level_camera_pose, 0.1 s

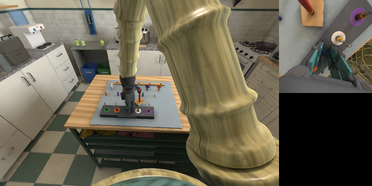R -64 569 509, 0 100 0, 34 -1 -94, 26. Base. Head -23 41. Camera 635, 0 66 75, 100 0 0
R484642377500600500534499406026 B500500500 E500500

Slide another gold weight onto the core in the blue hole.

hold
